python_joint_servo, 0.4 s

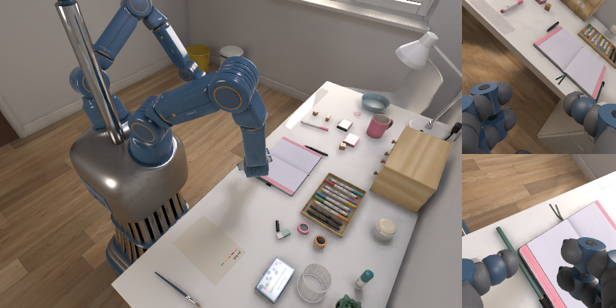R joints 72 29 4 128 68 41 -106, 292 -394 112, 62 41 -67, 74 -58 33, 35, tips 0 -29 108, 15 28 110, -15 28 110. L joints -7 51 8 117 120 26 -58, 468 -120 172, 30 -78 -55, -69 -58 44, 45, tips 0 34 116, 15 -34 117, -15 -34 117. Torso joints 167. Camera -336 -767 886, 55 43 -72, 63 -78 1
right.servo_j([1.251, 0.497, 0.062, 2.226, 1.188, 0.715, -1.842])
right.gripper.move(0.035)
right.move_thumb(0.000, -0.029, 0.108)
right.move_index(0.015, 0.028, 0.110)
right.move_middle(-0.015, 0.028, 0.110)
left.servo_j([-0.123, 0.890, 0.146, 2.035, 2.100, 0.453, -1.008])
left.gripper.move(0.045)
left.move_thumb(0.000, 0.034, 0.116)
left.move_index(0.015, -0.034, 0.117)
left.move_middle(-0.015, -0.034, 0.117)
torso.move(0.167)

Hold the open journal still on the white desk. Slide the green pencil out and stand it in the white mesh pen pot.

right.servo_j([1.093, 0.472, 0.075, 2.299, 1.184, 0.407, -1.868])
right.gripper.move(0.023)
right.move_thumb(0.000, -0.022, 0.105)
right.move_index(0.015, 0.022, 0.107)
right.move_middle(-0.015, 0.022, 0.107)
left.servo_j([-0.232, 1.050, 0.263, 1.833, 2.141, 0.176, -0.778])
left.gripper.move(0.034)
left.move_thumb(0.000, 0.032, 0.115)
left.move_index(0.015, -0.030, 0.118)
left.move_middle(-0.015, -0.030, 0.118)
